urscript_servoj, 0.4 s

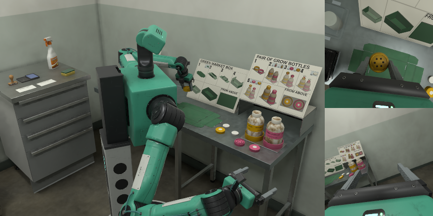R joints -36 27 81 116 122 -72 135, 273 -615 266, 94 32 -7, 31 -94 -12, 110. L joints 51 91 -54 129 -113 81 74, 455 484 157, 31 21 -93, 55 -83 0, 56. Torso joints 605. Base. Camera -286 -1327 968, 27 86 -44, 95 -31 -2
servoj([-0.6266, 0.4692, 1.4222, 2.0332, 2.1259, -1.2516, 2.3645]) # right
rq_move(0) # right
servoj([0.8830, 1.5894, -0.9364, 2.2441, -1.9695, 1.4069, 1.2871]) # left
rq_move(124) # left
set_torso([0.605])
set_base([0.000, 0.000, 0.0000])

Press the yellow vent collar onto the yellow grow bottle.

servoj([1.0025, 1.3078, -0.9589, 2.2563, -2.0193, 1.5945, 1.2718]) # left
rq_move(158) # left
set_base([0.000, 0.000, 0.0001])
